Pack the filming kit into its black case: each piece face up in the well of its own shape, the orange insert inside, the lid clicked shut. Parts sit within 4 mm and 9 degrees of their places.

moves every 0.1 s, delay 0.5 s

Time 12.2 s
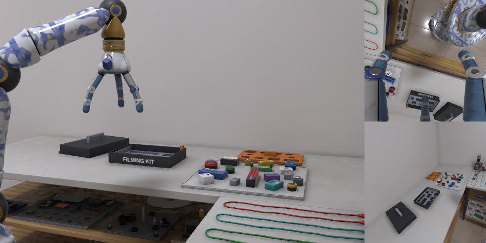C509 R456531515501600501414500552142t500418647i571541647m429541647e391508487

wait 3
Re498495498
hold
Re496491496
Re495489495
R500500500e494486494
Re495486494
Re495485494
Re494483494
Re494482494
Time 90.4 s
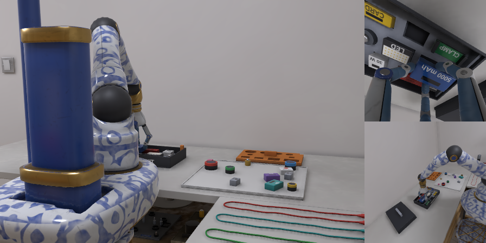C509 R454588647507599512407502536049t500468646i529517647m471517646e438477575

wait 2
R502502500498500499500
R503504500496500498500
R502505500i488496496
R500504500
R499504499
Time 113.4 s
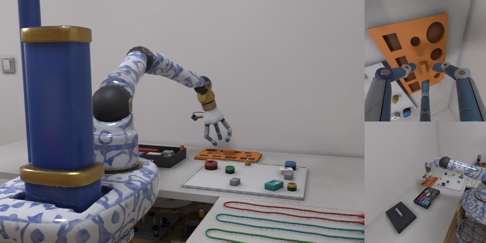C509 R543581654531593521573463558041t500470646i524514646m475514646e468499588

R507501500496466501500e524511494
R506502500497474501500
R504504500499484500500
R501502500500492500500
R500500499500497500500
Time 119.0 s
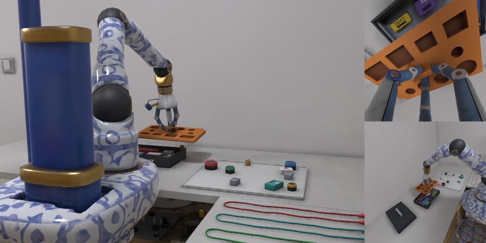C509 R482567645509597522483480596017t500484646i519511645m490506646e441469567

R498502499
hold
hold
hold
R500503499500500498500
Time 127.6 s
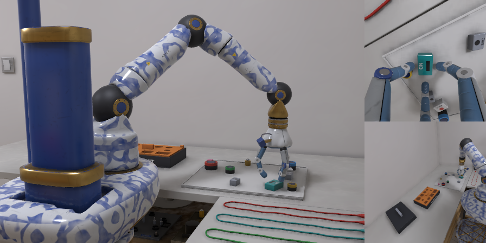C509 R575590544500600500473500596051t500466647i529517647m471517647e510480549

Rt500504500i497499500m503498500
Rt500506500i496498500m504497500
Ri496498500m504497500
Rt500505500i496497500m504497500
Rt500502499i499499499m502499499
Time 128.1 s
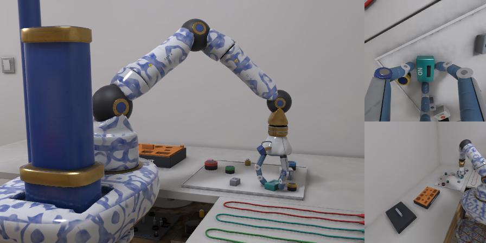C509 R575594544500600500472500596051t500466647i529517647m471517647e511481549

Rt500505498i495497498m505497498
R500499501t500506497i493496497m507497497
R498492502500501500500t500506498
R495484504499502500500i493495498m506497498
R483480514499506500500e479486511
R471479526500511500500e470482516
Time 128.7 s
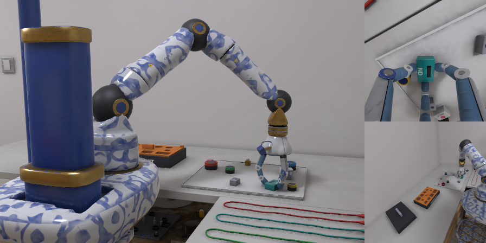C509 R575594544500600500472500596040t500472647i525515647m476514647e511481549

R463481532500513500500
R460485534500514500500
R460488535499515501500
R460490536499515501500
R459491536500515501500e463491513
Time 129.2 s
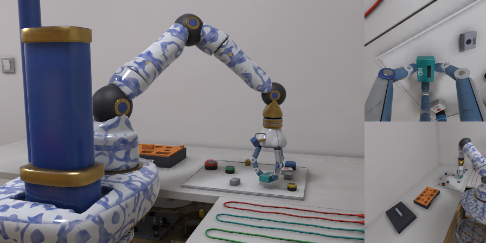C509 R568586550501600500481500598038t500473646i525515646m477513646e502475553

R459492535500515501500
R459493535500515500500
R459493535500515500500
R459494535500515501500
R460496535500515501500e467500509
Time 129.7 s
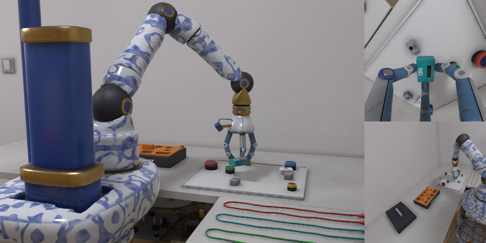C509 R546579569501600500509500600038t500473646i525515646m477513646e482467559

R459497536500516500500
R458497536500516500500
R459498536500515500500
R458499536500515500500
R459500536500515500500
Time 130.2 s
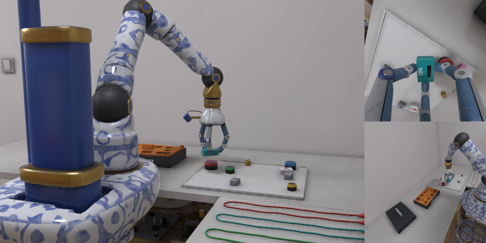C509 R526576587501600500534499594038t500473646i525515646m477513646e467464562

R460502535500515500500e471512510
R461505535501515501500e472515512
R463509532501514501500m504496499e477515511
R474511522500510500500
R486512512500506500500
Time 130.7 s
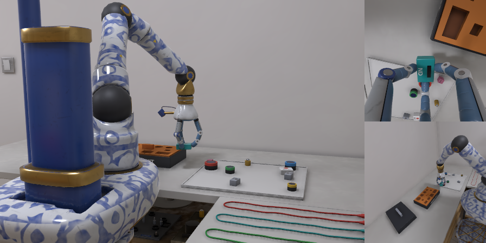C509 R501575608502600500562499579038t500473646i525515646m477513646e446467567

R494508505
hold
Rm506498498
hold
hold
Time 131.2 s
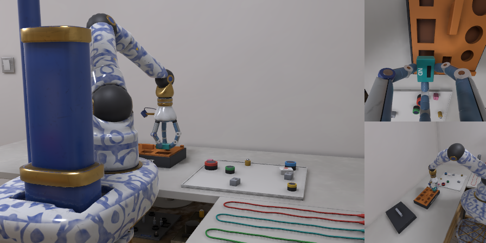C509 R484580622502600500577499563038t500473646i524515646m476513646e435475572

hold
hold
R501503499502499500500
R501507498504498499500
R501507498
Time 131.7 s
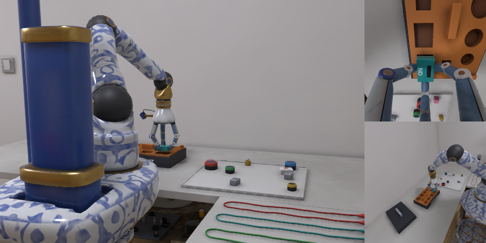C509 R484581623501600500577499563038t500473646i524514646m477513646e435475572

R500505499501499500500
R500503500
hold
hold
hold
hold
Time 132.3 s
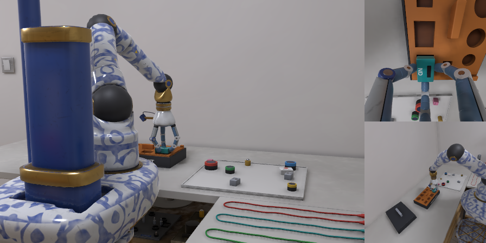C509 R484583622502600504576496565038t500473646i524514646m477513646e436475572

Rt500502499i497497498m503498499
Rt500499500i499500500m501500500
Ri501501500m499501500
Rt500499500i501501500m498501500
Rt500498500i502501500m498501500
Rt500497500i503501500m497502500
Rt500495500i504502500m496503500
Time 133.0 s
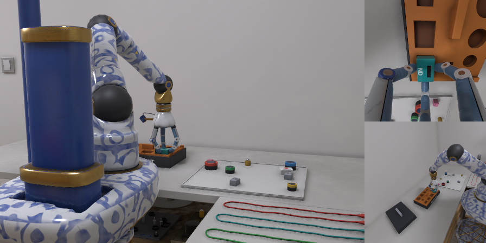C509 R484584622502600504576496565039t500472646i525515646m477513646e436475572

Ri503501500
Rm497502500
hold
hold
hold
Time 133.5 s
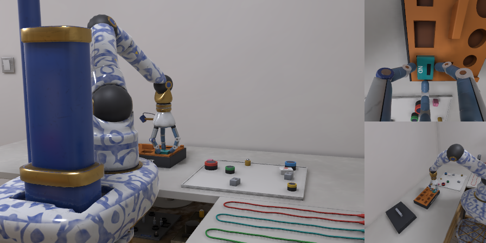C509 R484584622502600504576496565045t500469646i527516647m474515646e436475572

R502492499
R507485498t500502500i498499500m502499500
R523483495500500499500t500503499i496498499m504498499
R539484492500501498500t500502500i498499500m501499500
R549488490501501497500t500502499i497498499m503498499e521499503
R552492489501500497500t500505499i494496498m506496498e523502505
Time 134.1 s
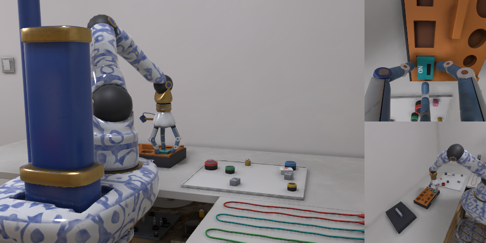C509 R485583622502600504576496565052t500466646i530517647m470517646e436474572

R552495488501500497500t500500501i501500501m500500501e526504506
R553497488501501497500i502501501m498501501
R554498488501501497500t500497501
R553499489501501497500
R553500488501501497500i501501500
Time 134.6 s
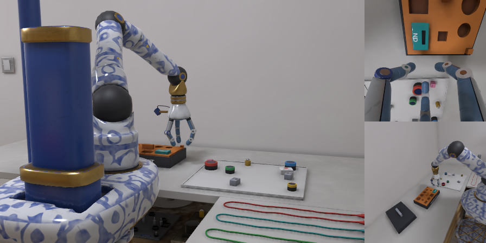C509 R505575618505600505576493564043t500470646i525515646m474515645e446472572

R553501488501501497500e532512505
R554502488501501497500e532514504
R553503489502501497500e534515502
R554503488502500497500
R553504488501500496500
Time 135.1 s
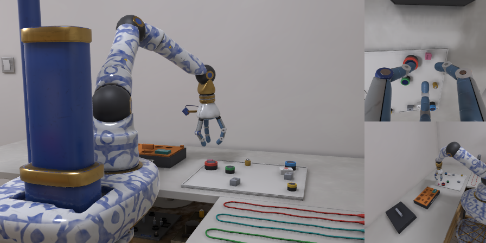C509 R534574612510599506577489563047t500468647i527515647m473516646e463476575

R552505488501501496500
R553506488502501496500
R553507488502501497500
R552509489502501497500
R551512489502501496500e537532489
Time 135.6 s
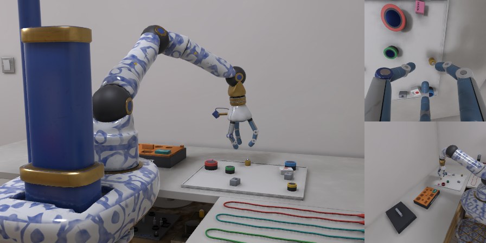C509 R563576605515599507577484562047t500468647i528516647m473516646e482485576

R547515490
R533516493502500497500
R519514496
R507507499
hold
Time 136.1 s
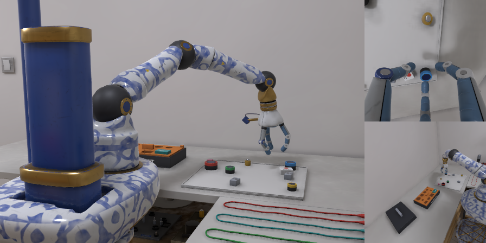C509 R592580599520598508577479561047t500468647i528516647m473516646e504500571

hold
hold
hold
R499502500500494500500
R499504500500487500500
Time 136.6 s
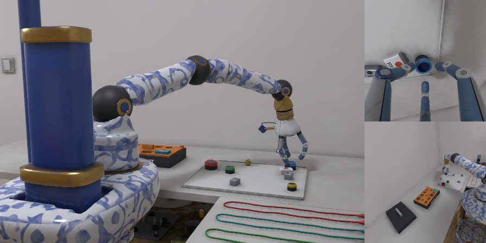C509 R602586597522597510576477561047t500468647i528516647m473516646e512508568

R499509499500483499500
R499513499500481499500
R499512500500487499500
R499508500t500503500i498499500m502499500
R499504500t500505500i496498500m504498500
Rt500505500
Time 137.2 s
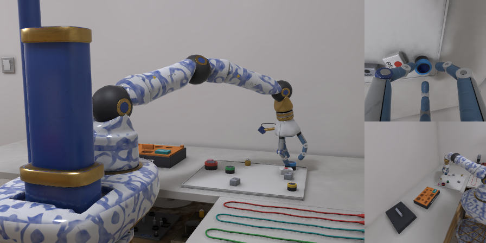C509 R601587597521597512568477570047t500468647i528516647m473516646e513507567

Rt500505500i496498500m504498500
Rt500505500i496497500m504498500
Rt500501500i496497500m501499500
Rt500502499i497498499m502498499
Rt500505498i493496497m507496497
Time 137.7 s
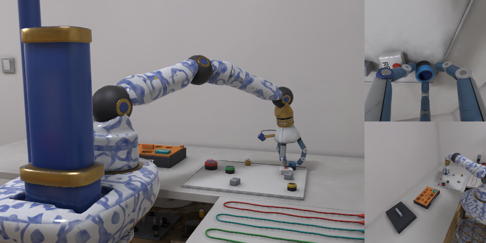C509 R601592597520597515556476579044t500471647i526515647m474515646e514508566

R500499500t500505498i496498498m506497498
R498492501
R493484503500500501500m505498498
R477481510500501501500t500504499i495498498
R462481518499502501500i495497498m504497498e467472519
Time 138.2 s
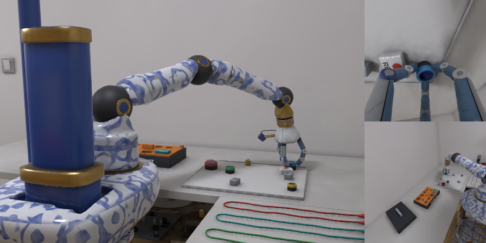C509 R601592597520597515557476579037t500474647i523513647m476513647e514508566

R452483522499502502500e460473521
R450486523499503502500t500505498i494497498m505496498e460475518
R449489523498503502500m506496498
R449490523498503502500
R448492524499503502500i494496497m507496498
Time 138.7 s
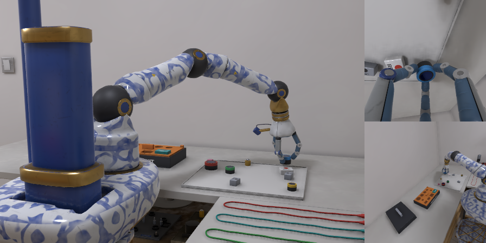C509 R592585601519597515558476578036t500475647i523513647m477514646e505499570

R448493524499503502500t500505498
R448493524498503502500e460491509
R449493523498503502500e461494508
R449494523499503502500e463494506
R449495523499502502500
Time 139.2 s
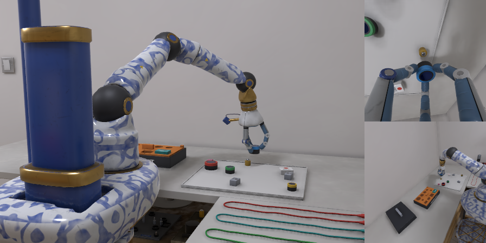C509 R564579613518598513563479575036t500475646i523513646m477513646e484487577

R449496523499502502500
R450497523498503502500
R449497523498503501500
R448497523499503501500e467503502
R449497523499503502500e469505501
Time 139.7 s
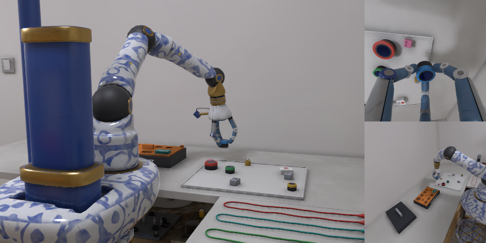C509 R539576625516598511567481572036t500475646i523513646m477513646e467483580

R450499523499503502500e473507501
R450499524499503501500e474508501
R450500523499503501500e476509501
R449501523499503502500e477511502
R449503523500503502500
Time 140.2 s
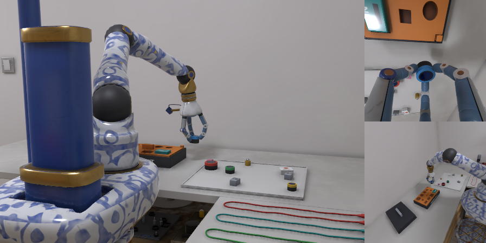C509 R508574638514599508572485568036t500475646i523513646m477513646e445483580

R451506523500503502500
R454508521499502501500
R467510515499502501500
R481511508i494498498
R493507503
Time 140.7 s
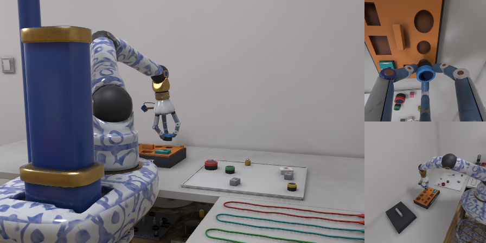C509 R480575651512599506576487564036t500475646i523513646m477513646e432488581

hold
hold
hold
hold
hold
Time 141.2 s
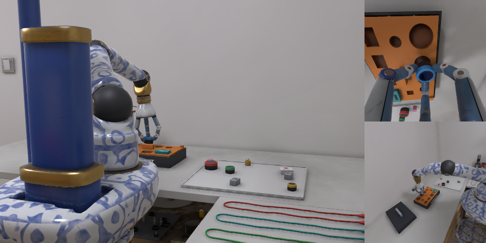C509 R464580657511599504578489562036t500475646i523513646m477513646e427495583

hold
R498501499500499501500
R496502498499498502500
R497503498
R499504499
R501504500
R502504501
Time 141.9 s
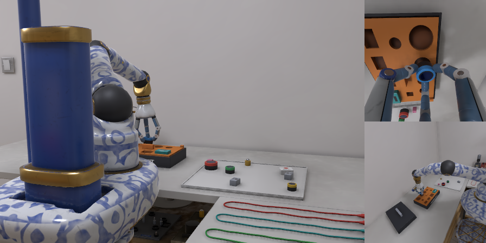C509 R464580657510599504578490562036t500475646i523513646m477513646e428494583

R502504501
R500504500
hold
hold
hold
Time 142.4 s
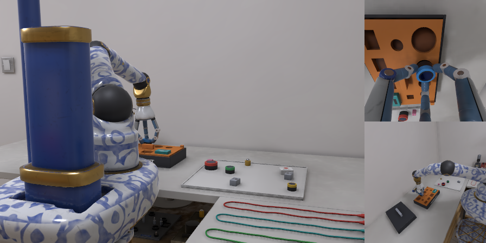C509 R464582657509600504577491563036t500475646i523513646m477513646e428495583

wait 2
Rt500503499i497498499m504498499
Rt500499500i499500500m501500500
Ri501501500m499500500
Rt500498500i501501500m498501500
Rt500498500i502501500m498501500
Rt500497500i502501500m497502500
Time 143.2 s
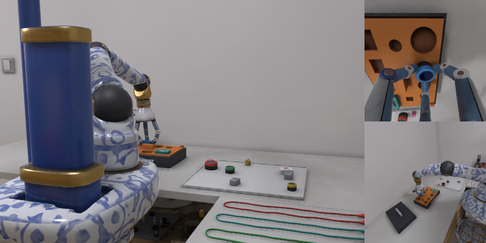C509 R464583657509600504577491563036t500475646i523513646m477513646e428496584

Rt500496500i503502500m497502500
hold
Ri502501500
Rt500499500
Ri501500500
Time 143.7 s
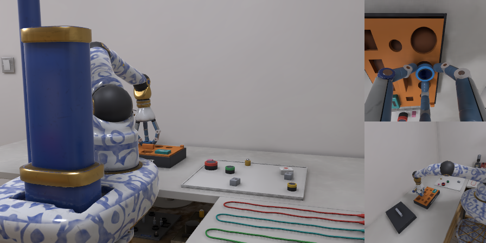C509 R464583657509600504577491563042t500471647i525515646m474514647e428496584

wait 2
R501492499
R504483497t500497500i503502500m498502500
R515477487500500501500t500495500i504503500m496503500e502483492
R528477475t500503500i498499500m503498500e506477489
R536482468499499501500t500503499m504498499e511475488
R540489465499499501500t500507498i492495498m509495497e514477490
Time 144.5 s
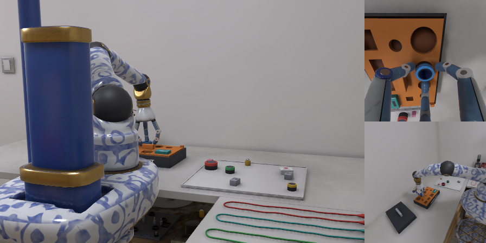C509 R464582657509600504577491563048t500468647i528516646m472516647e428495583

R541494465499499501500t500503500i498499500m503498500e516480492
R541497464499499501500t500501500i499499500m501499500e518484493
R542499464498499501500t500503500i496498499m504497499e520487494
R542500464498499501500t500499500i501500500m499500500e522489495
R541502464499499502500t500502499i497498499m503498499e523490496
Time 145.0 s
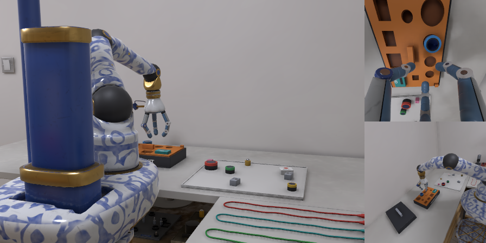C509 R479572644507600504577492564044t500469646i526515646m475515646e432483578

R540503464t500500501i501501501m497502501e524493497
R541505464499500501500t500502500i498499500m502499500e525495498
R541506465499499501500t500504500i495497499m505497499e527497499
R541507465499499501500t500499501i501501501m498501501e529499499
R541508464e530501499
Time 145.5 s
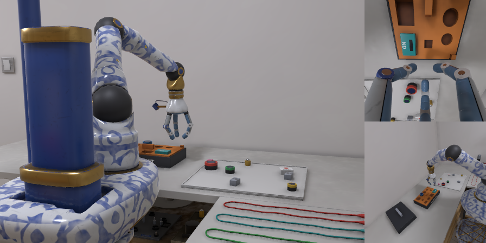C509 R502572625504600502575495565039t500471646i524514645m477513645e444475574

R541510464499500501500e531504500
R540513465499499501500t500499500e533507500
R538516467500499501500i501500500e533509500
R535518470
R524517479499500500500
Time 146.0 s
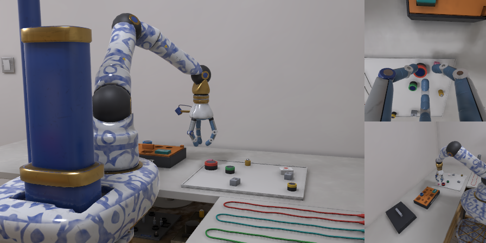C509 R524576605502600501575498566037t500472647i523513646m477513646e459474574

R513515488
R505508496500500500500
hold
R500500500
R499500500
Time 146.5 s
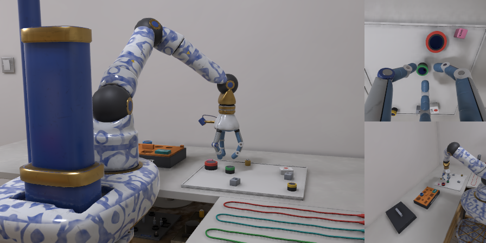C509 R543584590500600500574500567041t500471647i525514647m475514647e474478574

hold
hold
R500507500500499499500
R501514499500498499500
R501514499500498500500
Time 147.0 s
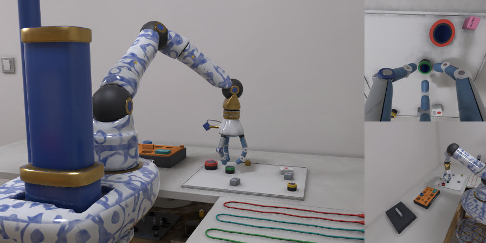C509 R545587588500600500574500567041t500471647i525514647m475514647e478480574

R500511500
R499506500
hold
hold
Rt500503500i498499500m502499500
Rt500505500i496498500m504498500
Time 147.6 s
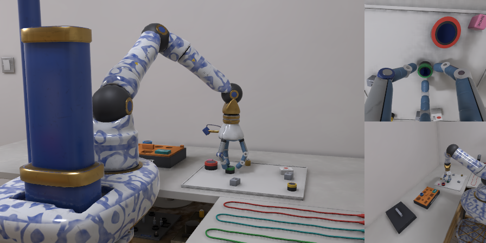C509 R545592588500600500572500569041t500471647i525514647m475514647e480482576

Rt500505500
Rt500505500i496498500m504498500
Rt500505500i496497500m504498500
Rt500501500i496497500m500499500
Rt500502499i497498499m503498499
Rt500506498i493496497m507496497
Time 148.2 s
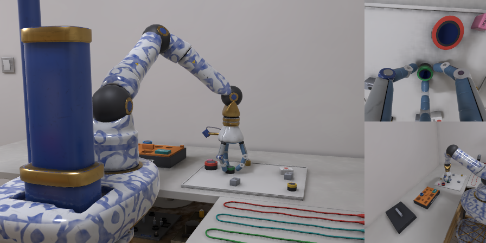C509 R545593588500600500572500569035t500475647i523513647m477513647e480483576

R500499500i495497497
R499492501t500505498i496498498m505497498
R496484504t500504498
R485479514
R474477525500501500500i495497498
R467480532e467492504
R464484535500501500500m506496497
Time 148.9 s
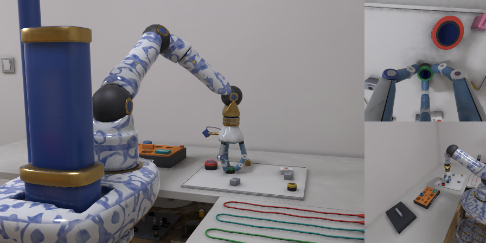C509 R545593588500600500572500569029t500478647i519511647m480512647e480482576

R462487537t500505498i494496497
R462489536500501500500
R462491537
R461492537500501500500e473505505
R461493537
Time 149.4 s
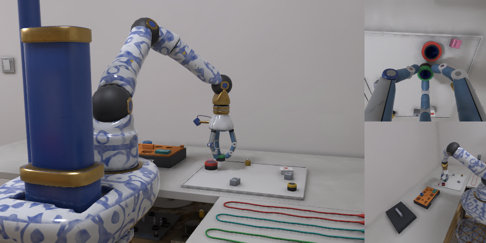C509 R533582599501600500573499568030t500478647i520512647m480512647e465477575

R461495537500501500500
R462497538
R462498537500501500500
R461499537
R462501537501501500500e483517509
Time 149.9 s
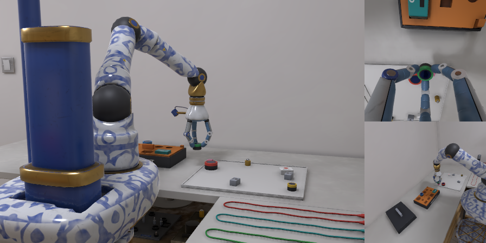C509 R511576619501600500575499567029t500478647i520511646m480512646e450478577

R463505536501502501500
R465509533
R477512523
R488512512501500500500
R495507505
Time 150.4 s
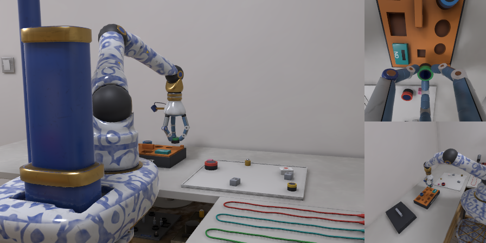C509 R490575639501600500576499565029t500478647i520511646m480512646e440485581

hold
R501500500
hold
hold
hold
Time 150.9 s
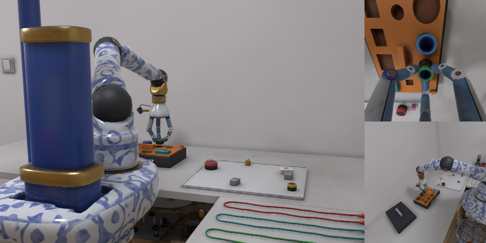C509 R476580652501600500577499564029t500478647i520511646m480512646e437492585

hold
R500503500500501501500
R500506499500502502500
R500506499t500506498m506495498
R500505500500501501500
R500503500
hold
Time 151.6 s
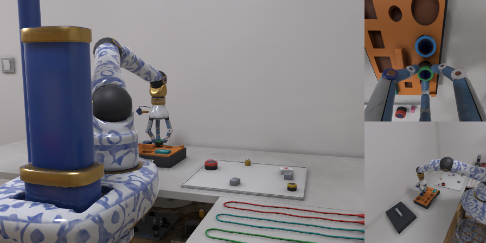C509 R476581652501600501577499564029t500478647i520511646m480512646e438492585

hold
hold
hold
R500502500
R500503500t500504498i496498498m505497497
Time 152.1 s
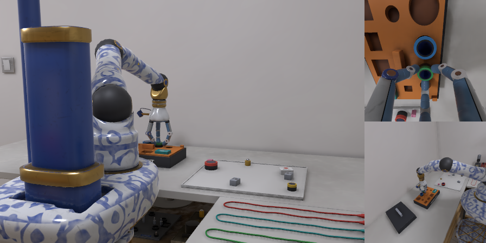C509 R476583652499600501578501563029t500478647i519511646m479512647e439493585

R500502500t500501499i498499499m502499499
Rt500499500i501500500m499500500
R500500499t500499500i501501500m499501500
Rt500498500i502501500m498501500
Rt500498500i502501500m498501500
Rt500495500i504502500m496502500
Rm497502500
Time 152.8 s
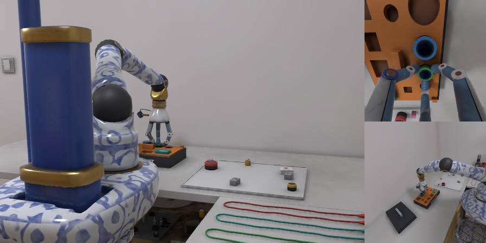C509 R476584652499600501578501563031t500477646i520512646m479512647e439494586

hold
hold
hold
hold
R501492499
